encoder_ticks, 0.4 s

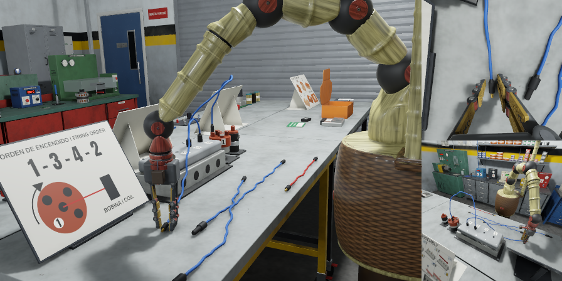R joints -36 43 30 68 0 38 -77, 576 399 21, 0 0 -100, -92 -39 0, 30. Torso joints 339. Base. Camera -94 1177 480, 53 -82 -22, -84 -54 -4
1636,2536,2393,2821,2048,2486,1173,30,339,0,0,2048

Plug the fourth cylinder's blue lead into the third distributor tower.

1636,2538,2394,2820,2048,2484,1173,0,339,0,0,2048
